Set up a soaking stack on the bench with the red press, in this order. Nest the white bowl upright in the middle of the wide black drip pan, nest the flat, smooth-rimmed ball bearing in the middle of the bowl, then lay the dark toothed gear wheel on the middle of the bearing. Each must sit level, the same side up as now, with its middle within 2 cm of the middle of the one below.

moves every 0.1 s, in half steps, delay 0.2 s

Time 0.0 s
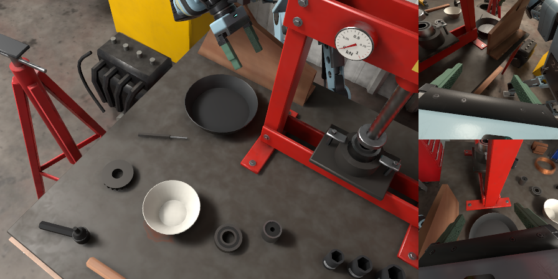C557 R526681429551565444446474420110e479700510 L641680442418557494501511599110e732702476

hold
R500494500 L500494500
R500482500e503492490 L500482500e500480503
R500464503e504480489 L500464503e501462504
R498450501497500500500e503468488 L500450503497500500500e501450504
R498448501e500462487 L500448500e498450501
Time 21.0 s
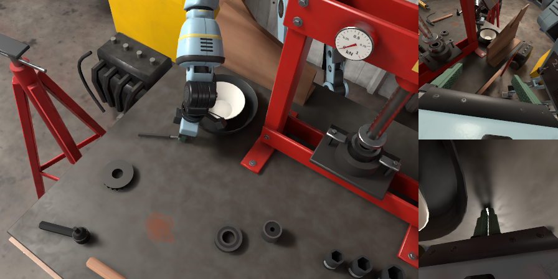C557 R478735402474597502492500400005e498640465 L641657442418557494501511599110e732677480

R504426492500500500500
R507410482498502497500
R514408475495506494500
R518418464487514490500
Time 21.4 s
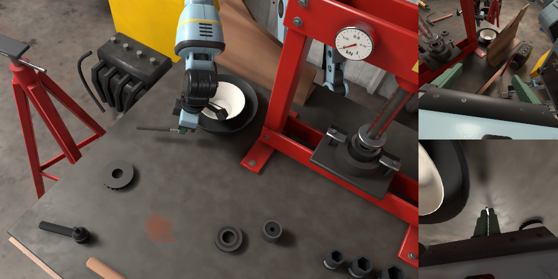C557 R479720400475597501492499400005e497634469 L641657442418557494501511599110e732677480

R523438458481520484500
R524452455479522481500
R524464452477522479500
R525474449477522479500
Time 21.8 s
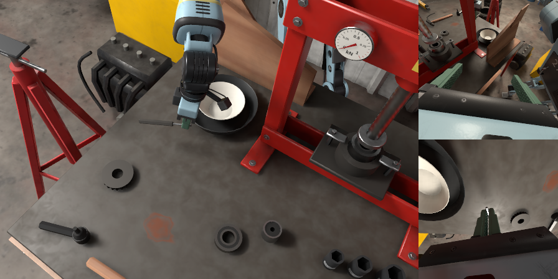C557 R484705392486599492478489403005e498630470 L641657442418557494501511599110e732677480

R526480448476522481500
R526484448476522481500
R525484449477522479500
R523486451477522479500
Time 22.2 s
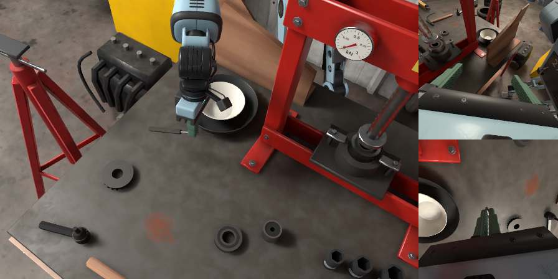C557 R489701380499597476460477411005e498631469 L641657442418557494501511599110e732677480

R523486451476524481500
R521488452476524481500
R521486452477522479500
R519486451477522479500
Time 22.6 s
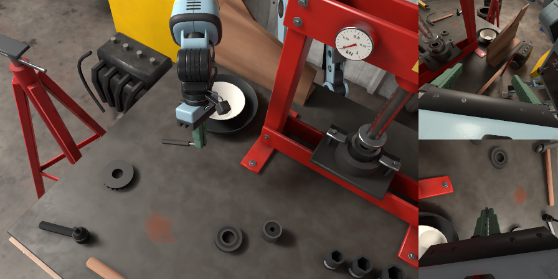C557 R494698370508591459441471424005e499633467 L641657442418557494501511599110e732677480

R519486451477522479500
R520486453476522481500
R520486453476522481500
R517486452477522479500
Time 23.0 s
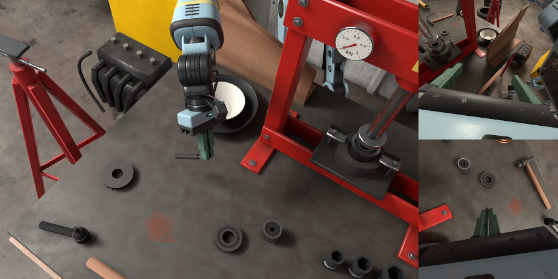C557 R498695359513581442425470441005e499635466 L641657442418557494501511599110e732677480

R514486452477524479500
R514486452477524479500
R515486454477522479500
R515486454476522481500
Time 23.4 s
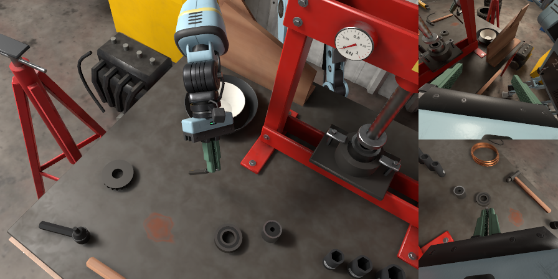C557 R502692349513567427412474460005e501637463 L641657442418557494501511599110e732677480

R514488455477522482500
R512490456477522479500
R511488457477524479500
R510492460477524479500
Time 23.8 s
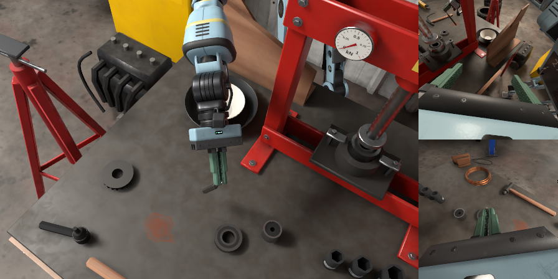C557 R505689339509552415404482479005e504639459 L641657442418557494501511599110e732677480

R510494463477522479500
R505498466477522479500
R505498469479522481500
R504502475480522483500
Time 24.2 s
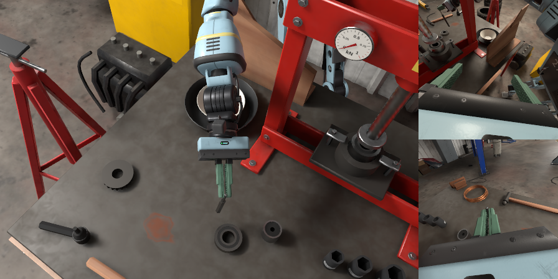C557 R507688331501536407400496497005e510641454 L641657442418557494501511599110e732677480

R503506480481520484500
R502514486486514488500
R501516492491508492500
R502510496495504496500
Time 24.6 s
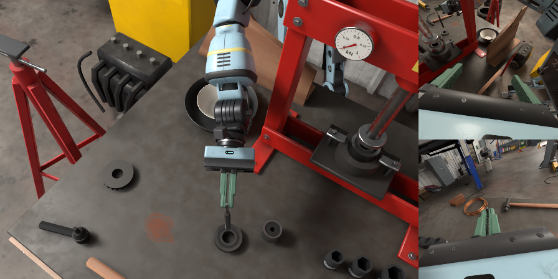C557 R508690326491523403401509511005e517645449 L641657442418557494501511599110e732677480

hold
hold
hold
R498502501
R498512501e508502494
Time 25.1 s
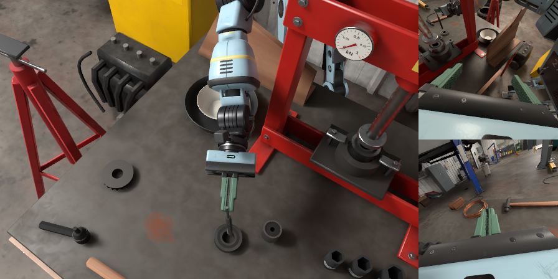C557 R508691326490521403401510512005e518646449 L641657442418557494501511599110e732677480

R500532500e510518493
R501552502
R500558503
R500536503500500500500
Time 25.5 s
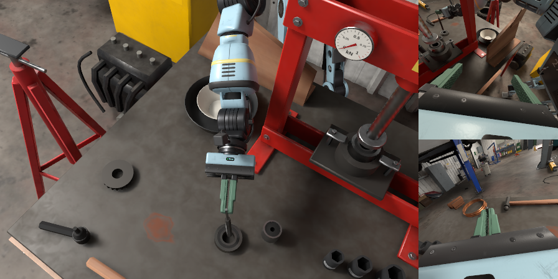C557 R508697326490522403401510512005e519650448 L641657442418557494501511599110e732677480

hold
R501500502
R500500500
hold
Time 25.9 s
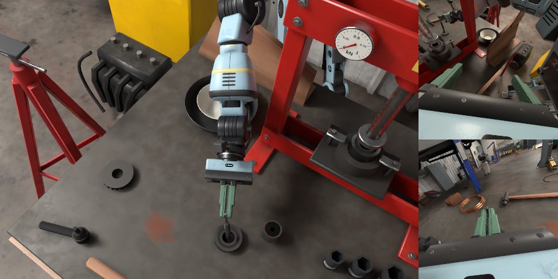C557 R508702326490522403401510512005e519653447 L641657442418557494501511599110e732677480

R498500501
R499500506
R497500512
R496500518502500499500
